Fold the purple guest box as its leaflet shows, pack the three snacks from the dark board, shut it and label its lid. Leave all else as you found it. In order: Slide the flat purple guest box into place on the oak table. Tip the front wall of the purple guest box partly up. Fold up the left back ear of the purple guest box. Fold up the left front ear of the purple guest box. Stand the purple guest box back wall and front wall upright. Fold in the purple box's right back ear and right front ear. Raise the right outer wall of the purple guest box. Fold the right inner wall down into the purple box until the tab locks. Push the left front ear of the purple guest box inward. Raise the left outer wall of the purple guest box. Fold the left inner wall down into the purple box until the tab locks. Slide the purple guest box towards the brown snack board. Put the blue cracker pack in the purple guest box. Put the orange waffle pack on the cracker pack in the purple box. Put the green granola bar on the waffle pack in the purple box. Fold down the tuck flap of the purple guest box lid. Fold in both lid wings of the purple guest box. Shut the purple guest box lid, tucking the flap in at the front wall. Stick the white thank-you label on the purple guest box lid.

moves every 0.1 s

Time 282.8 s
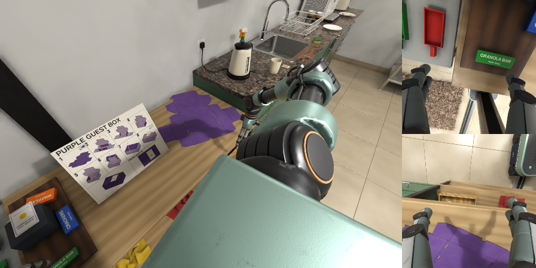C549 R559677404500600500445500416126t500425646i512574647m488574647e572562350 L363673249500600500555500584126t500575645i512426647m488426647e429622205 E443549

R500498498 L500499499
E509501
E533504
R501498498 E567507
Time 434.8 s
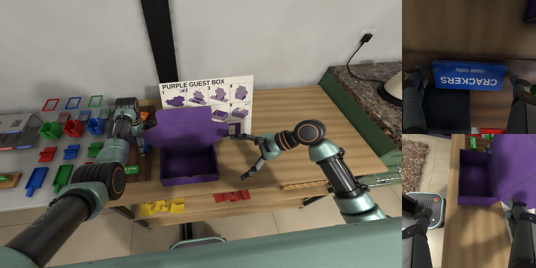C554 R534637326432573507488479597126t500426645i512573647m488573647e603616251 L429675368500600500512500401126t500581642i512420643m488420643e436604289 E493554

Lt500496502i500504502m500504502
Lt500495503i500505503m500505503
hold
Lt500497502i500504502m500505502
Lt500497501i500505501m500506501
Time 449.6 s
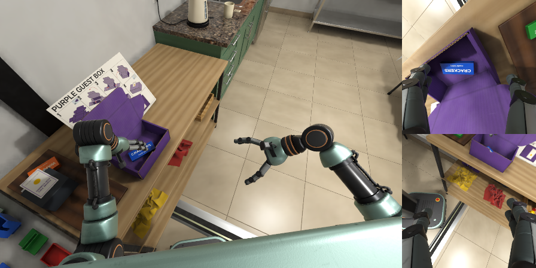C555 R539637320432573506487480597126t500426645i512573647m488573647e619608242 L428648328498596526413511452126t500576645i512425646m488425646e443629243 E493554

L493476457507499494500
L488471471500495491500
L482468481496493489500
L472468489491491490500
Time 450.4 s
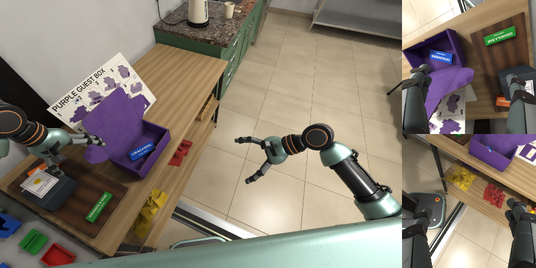C555 R540637320432573506487480597126t500426645i512573647m488573647e620608242 L401624315513598511430517431126t500576645i512425646m488425646e383600234 E493554

L442488499492493501500
L442495499494495503500
L441501500495496505500
L444508501497497506500
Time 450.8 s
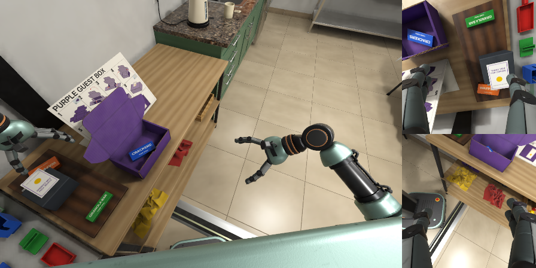C555 R540637320432573506487480597126t500426645i512573647m488573647e620608243 L376623317509600503434508425126t500576645i512425646m488425646e377590236 E493554

L446513502498498506500
L448519503500499507500
L451524503501500507500
L453529505502500508500
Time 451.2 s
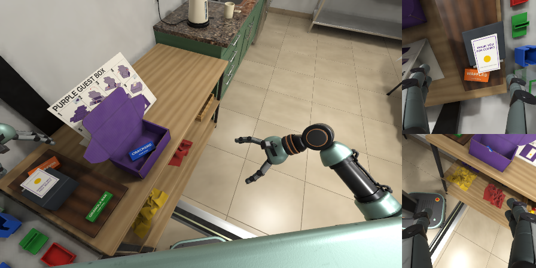C555 R540637321432573506487480597126t500426645i512573647m488573647e620608243 L355630320502600501435503424126t500576645i512425646m488425646e378590240 E493554

L457532507504501508500
L465531509505503507500
L472528510505503507500
L477526511506503507500
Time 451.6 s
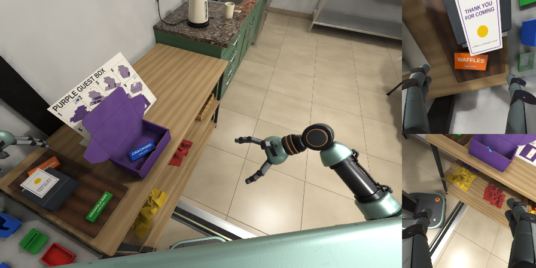C555 R540637320432573506487480597126t500426645i512573647m488573647e620608243 L338643325494600506433501426126t500576645i512425646m488425646e381593246 E493554

L481521514507503507500
L490510512506503505500
hold
L505489506504502504500
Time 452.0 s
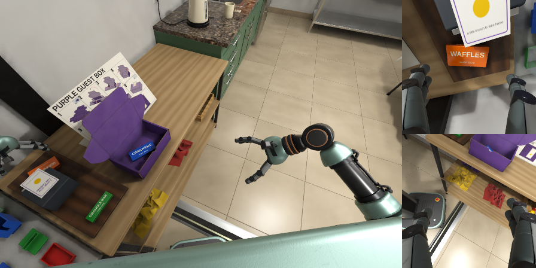C555 R540637320432573506487480597126t500426645i512573647m488573647e620608242 L331653327491599509432500427126t500576645i512425646m488425646e384594250 E493554

hold
L505485508
L507498510
L508514511506503504500
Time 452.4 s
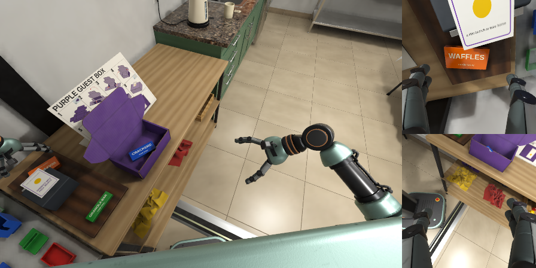C555 R540637320432573506487480597126t500426645i512573647m488573647e620608243 L331658327491599508432500427126t500576645i512425646m488425646e384595251 E493554

L508518513
L506511515507504504500
L506502517
L505494518
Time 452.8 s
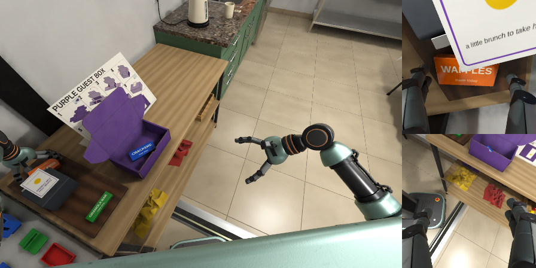C555 R540637320432573506487480597126t500426645i512573647m488573647e620608242 L331673326491599508432500427126t500576645i512425646m488425646e388598254 E493554

L505484519508504505500
hold
hold
hold
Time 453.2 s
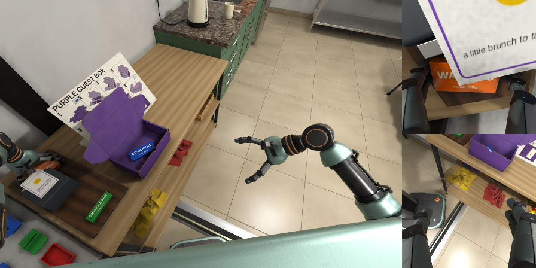C555 R540637320432573506487480597126t500426645i512573647m488573647e620608242 L332675326491599508432500427126t500576645i512425646m488425646e389599255 E493554

hold
hold
L505469522
L506468522
L506468522
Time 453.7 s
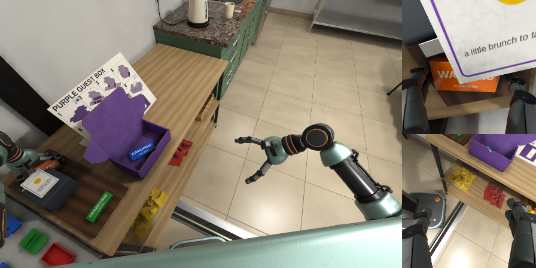C555 R540637320432573506487480597126t500426645i512573647m488573647e620608242 L332675326491599508432500427126t500576645i512425646m488425646e389599255 E493554

hold
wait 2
Lt500495500i500504500m500505500
hold
Lt500495500i500506500m500506500
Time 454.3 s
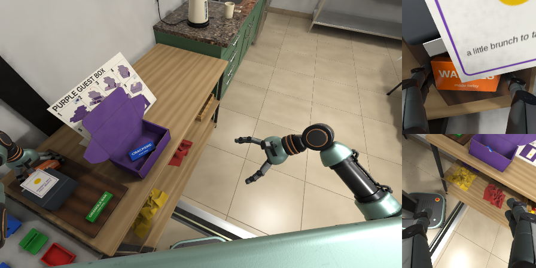C555 R540637320432573506487480597126t500426645i512573647m488573647e620608242 L332675326491599508432500427126t500572645i512429646m488429646e389599255 E493554

Lt500496500i500506500m500505500
Lt500496500i500506500m500506500
Lt500497500i500505500m500505500
Lt500497500i500505500m500505500
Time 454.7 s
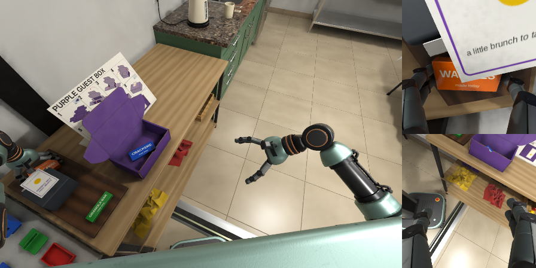C555 R540637320432573506487480597126t500426645i512573647m488573647e620608242 L332675326491599508432500427114t500567645i512436647m488436647e389599255 E493554

Lt500497500i500505500m500505500
Lt500497500i500505500m500505500
Lt500497500i500505500m500505500
Lt500499500i500501500m500501500
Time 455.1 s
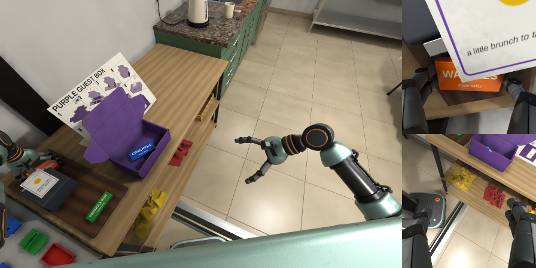C555 R540637320432573506487480597126t500426645i512573647m488573647e620608242 L332675326491599508432500427108t500565645i512440646m488440646e389599255 E493554

Lt500495502i500503501m500503501
Lt500491502i500506501m500505501
L505469521t500490502i500507501m500507501
L505467521t500489501i500509501m500509501
L505463520
L504457517508503505500
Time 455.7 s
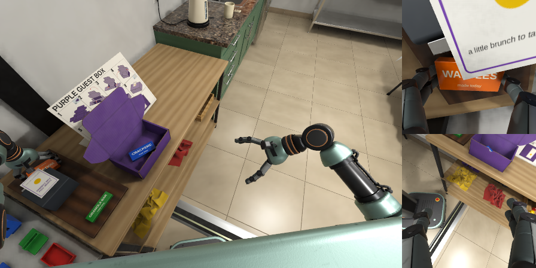C555 R540637320432573506487480597126t500426645i512573647m488573647e620608242 L332673326491599508432500427104t500563646i512441647m488441647e389599254 E493554

L504448514507503505500i500509501m500509501
L505448513506503504500
L505460514
L506473515
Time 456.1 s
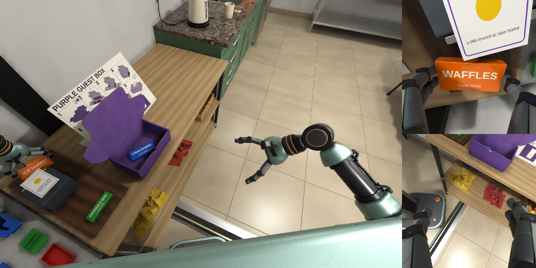C555 R540637320432573506487480597126t500426645i512573647m488573647e620608243 L332664326491599508433500426104t500563645i512441647m488441647e386597251 E493554

hold
hold
hold
L505479512
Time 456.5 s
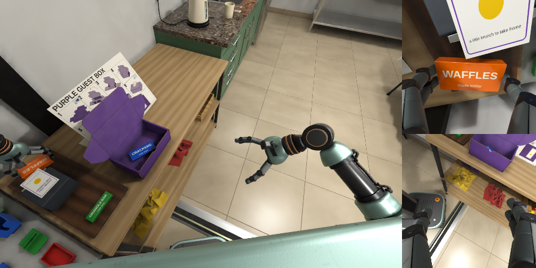C555 R540637320432573506487480597126t500426645i512573647m488573647e620608242 L332663326491599508432500426104t500563645i512441647m488441647e386597251 E493554

L504480511
hold
hold
L505480512
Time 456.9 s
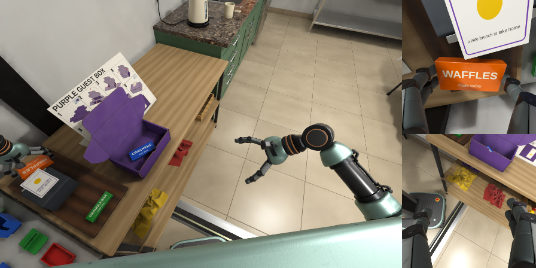C555 R540637320432573506487480597126t500426645i512573647m488573647e620608242 L332663326491599508432500426104t500563645i512441647m488441647e386597251 E493554

hold
L505478513
L505466521506504504500
L505452529
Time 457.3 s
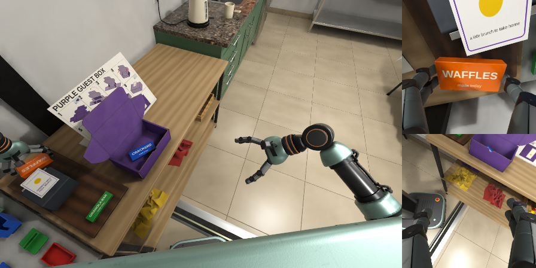C555 R540637320432573506487480597126t500426645i512573647m488573647e620608243 L332660328491599508432500427104t500563645i512441647m488441647e386597252 E493554

L514445527
L525445517504503503500
L530457500503502502500
L534472487503502501500
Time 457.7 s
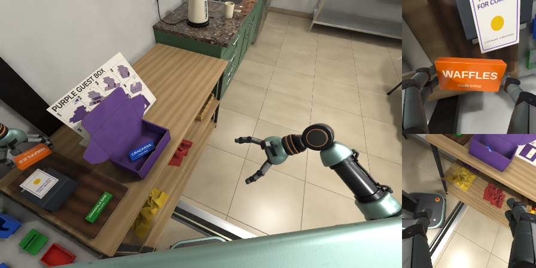C555 R540637320432573506487480597126t500426645i512573647m488573647e620608242 L341647329491599506431499427104t500563645i512441647m488441647e385596251 E493554

L535484477502502501500
L539491471
L545496468502502500500
L548501466501502500500
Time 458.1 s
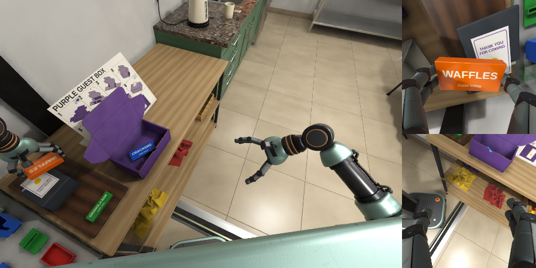C555 R540637320432573506487480597126t500426645i512573647m488573647e620608242 L357645320491599508429499430104t500563645i512441647m488441647e380596233 E493554

L548505466
L548508470500501500500
L551510473500502500500
L554511478501502500500
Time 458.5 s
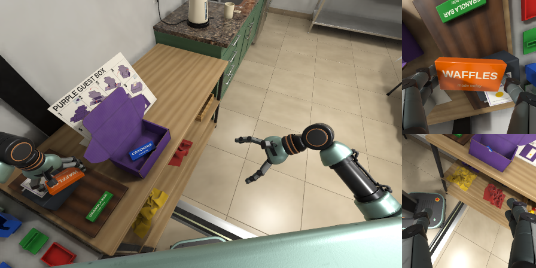C555 R540637321432573506487480597126t500426645i512573647m488573647e620608243 L382649307491599508426499432104t500563645i512441647m488441647e379595221 E493554

L556512484501502499500
L557511495500503499500
L557510505500503500500
L554507517500503500500
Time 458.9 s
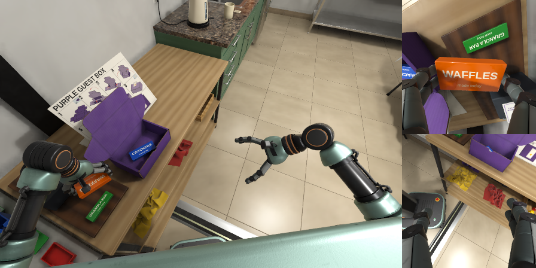C555 R540637321432573506487480597126t500426645i512573647m488573647e620608243 L403653306492599509424500435104t500563645i512441647m488442647e401617222 E493554

L550505526500503500500
L545502536500503500500
L539500543501503500500
L532497548501503500500
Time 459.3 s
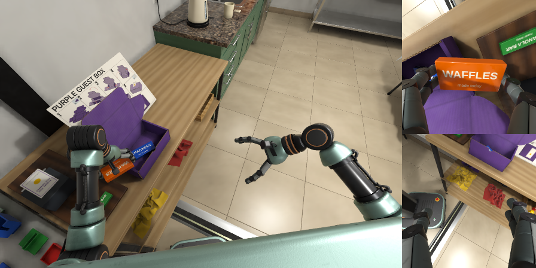C555 R539637321432573506487480597126t500426645i512573647m488573647e619608242 L420654320493599510422500438104t500563645i512441647m488442647e434629239 E493554

L527494551501503501500
L521493549
L517493545501502501500
L514492541
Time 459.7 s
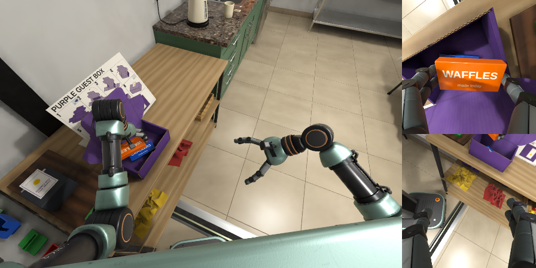C555 R539637319432573506487480597126t500426645i512573647m488573647e618608241 L429651344492599510420500441104t500563645i512441647m488442647e447622259 E493554

L511493534502502500500
L508496521
hold
hold
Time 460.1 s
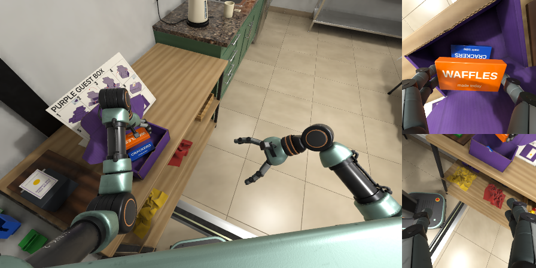C555 R539637319432573506487480597126t500426645i512573647m488573647e618608241 L431649352493599511419500441104t500563645i512441647m488442647e448618267 E493554

hold
L501514498
L502528498
L502534498
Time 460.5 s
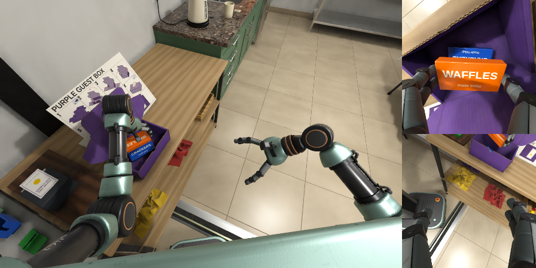C555 R539637319432573506487480597126t500426645i512573647m488573647e619608241 L431657352493599511419501441104t500563645i512441647m488442647e448619265 E493554

L503534498
L503531499
L503527498
L502521498
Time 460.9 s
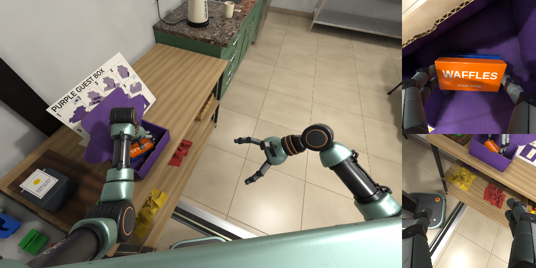C555 R539637319432573506487480597126t500426645i512573647m488573647e619608241 L431670352493599511419500441104t500563645i512441647m488442647e447621263 E493554

L502514498
hold
L503501498
hold
hold
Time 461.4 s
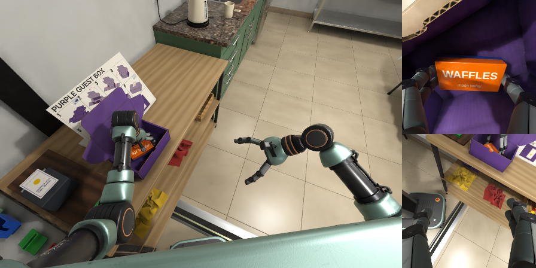C555 R539637319432573506487480597126t500426645i512573647m488573647e619608241 L431673352493599511419501441104t500563645i512441647m488442647e447621262 E493554

Lt500492502i500506501m500506501
Lt500497500i500502500m500502500
Lt500501500i500499500m500499500
Lt500502500i500498500m500498500
Lt500503500i500497500m500497500
Lt500504500i500496500m500496500
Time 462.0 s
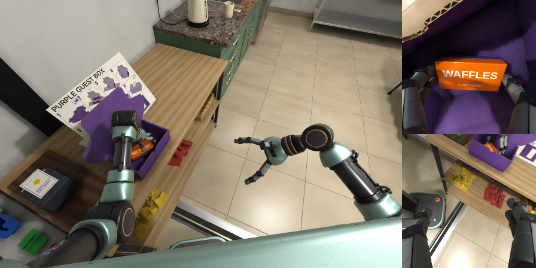C555 R539637319432573506487480597126t500426645i512573647m488573647e619608241 L431673352493599511419501441111t500567645i512439646m488439646e447621262 E493554

Lt500508500i500490500m500490500
Lt500505500
hold
hold
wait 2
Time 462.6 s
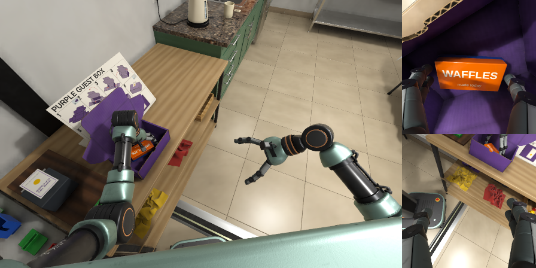C555 R539637320432573506487480597126t500426645i512573647m488573647e619608241 L431673352493599511419501441126t500572645i512429646m488429646e447621262 E493554

hold
L502495498
L502487498
L502476499
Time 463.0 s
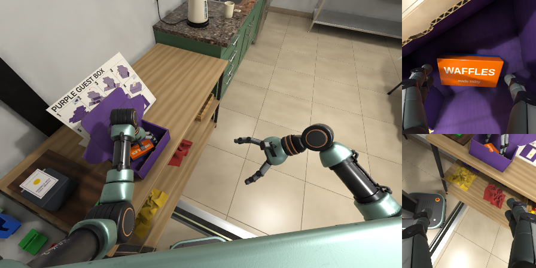C555 R539637319432573506487480597126t500426645i512573647m488573647e619608241 L431670352493599512419501441126t500572645i512429646m488429646e447621262 E493554

L503466499
L503460499
L503463499
L502477499
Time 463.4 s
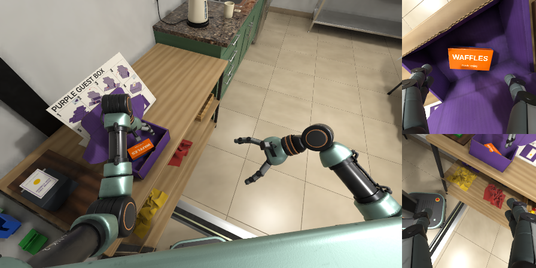C555 R539637320432573506487480597126t500426645i512573647m488573647e619608241 L431654352493599512419501441126t500572645i512429646m488429646e448619265 E493554

hold
hold
hold
B500499501
B500492508
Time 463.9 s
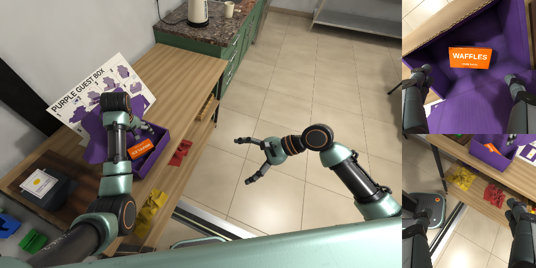C555 R539637319432573506487480597126t500426645i512573647m488573647e619608241 L431652352493599512419501441126t500572645i512429646m488429646e448619266 E493554

B500478521
B500461536
B498448546
B497440548
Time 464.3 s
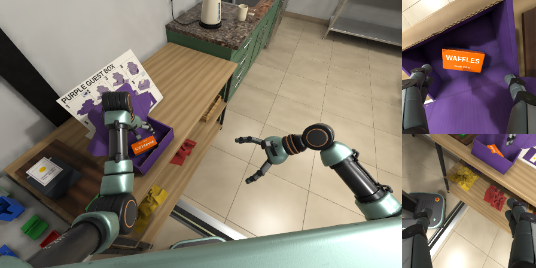C555 R541637321433574506487480597126t500426645i512573647m488573647e627608245 L434653353493599511419501441126t500572645i512429646m488429646e456618267 E493554

B501442548
B504450545
R505507506 B505461537
R497504502 L495506505499500500500 B504475526
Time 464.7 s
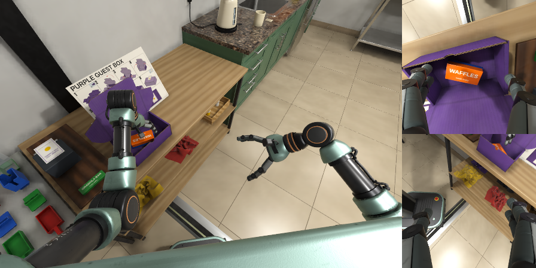C554 R542638326432573507488479597126t500426645i512573647m488573647e620610252 L434652358492599512419500442126t500572645i512429646m488429646e452617276 E493554

R495500495500499500500 B502491512
hold
hold
hold
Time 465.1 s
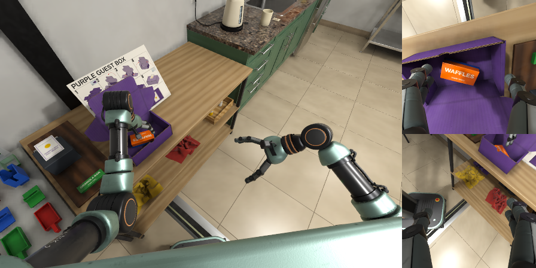C555 R540637322432573506487480597126t500426645i512573647m488573647e620609246 L432652355493599512419501441126t500572645i512429646m488429646e451618271 E493554

hold
hold
hold
hold
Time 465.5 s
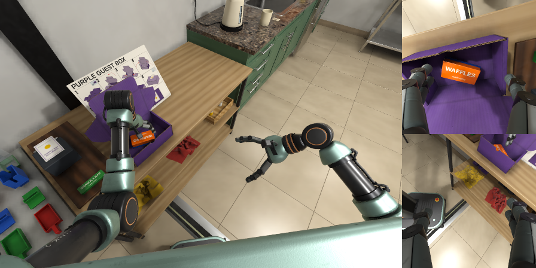C555 R541638322432573506487480597126t500426645i512573647m488573647e620609244 L433653355492599511419500441126t500572645i512429646m488429646e451618270 E493554

R505500494 L502500496
hold
R505501497 L499500497500499500500t500502500i500498500m500497500 B500500500
L491500489501498499500t500504500i500496500m500496500
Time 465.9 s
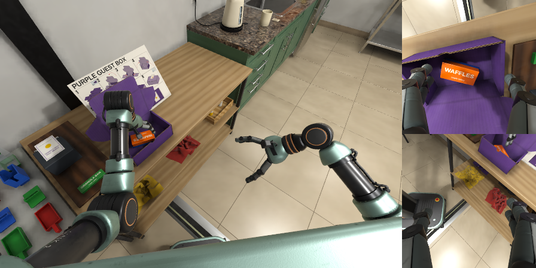C555 R541637322432573506487480597126t500426645i512573647m488573647e620609245 L433652355493599511420501441126t500573645i512428646m488428646e451618271 E493554

L481502479503497498500
L471503470503495497500
L465502464503494496500
L462502463502494496500
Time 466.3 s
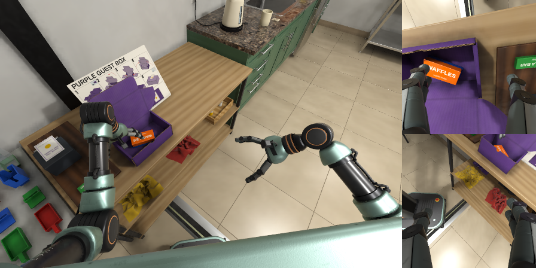C555 R541637322432573506487480597126t500426645i512573647m488573647e620609245 L420653343496599515424507435126t500576645i512425646m488425646e437624258 E493554

L461502463500493496500
L461502463498493497500
L461501463496493497500
L463501466494494498500
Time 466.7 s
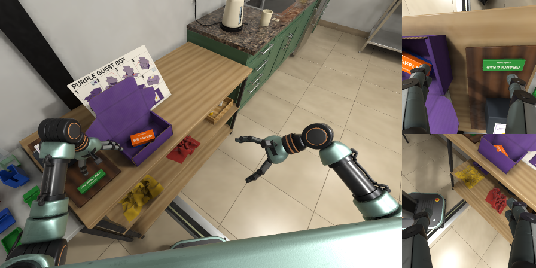C555 R541637322432573506487480597126t500426645i512573647m488573647e621609245 L405654329499599514431510428126t500576645i512425646m488425646e411621242 E493554

L465500469492495499500
L471501475492495500500
L476501480492495500500
L486500487
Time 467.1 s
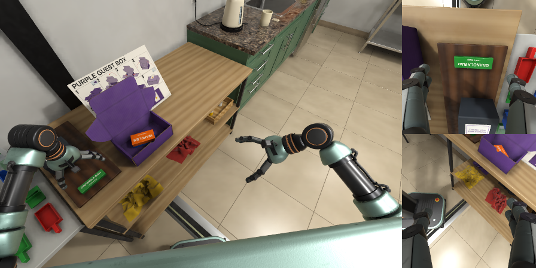C555 R541637323432573506487480597126t500426645i512573647m488573647e621609245 L390654317500600503438503422126t500576645i512425646m488425646e396612235 E493554

hold
hold
hold
hold
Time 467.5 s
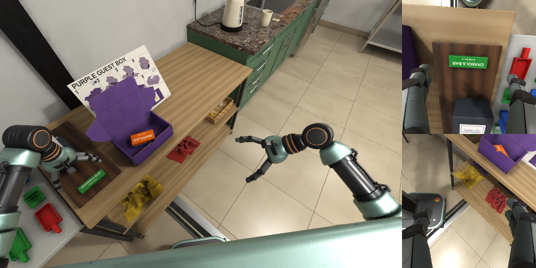C555 R541637322432573506487480597126t500426645i512573647m488573647e621609245 L388654315500600501439501421126t500576645i512425646m488425646e394611234 E493554

hold
L501501499
hold
L502501499
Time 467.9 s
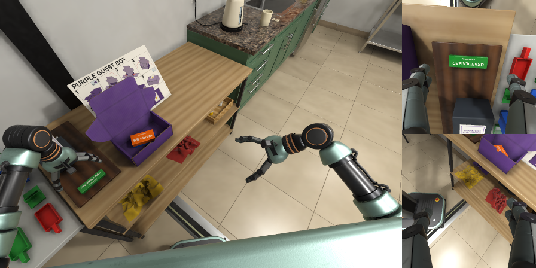C555 R541637322432573506487480597126t500426645i512573647m488573647e621609245 L387654315500600501439501421126t500576645i512425646m488425646e394611234 E493554

hold
hold
L501519499
L500538499
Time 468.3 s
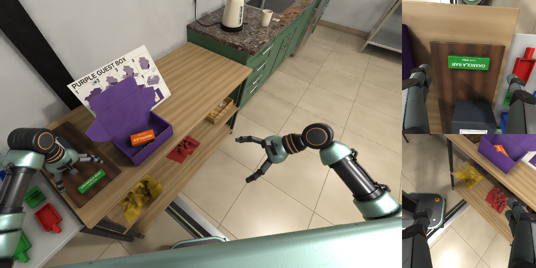C555 R541637322432573506487480597126t500426645i512573647m488573647e621609245 L387657315500600501439501421126t500576645i512425646m488425646e396612234 E493554

L500542498499500500500
L500534499
L501526499
L502519498
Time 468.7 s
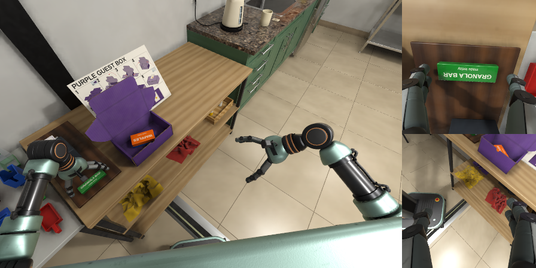C555 R541637322432573506487480597126t500426645i512573647m488573647e621609245 L387674315501600500439500421126t500576645i512425646m488425646e402617234 E493554

L502510498
hold
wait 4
L501499498
hold
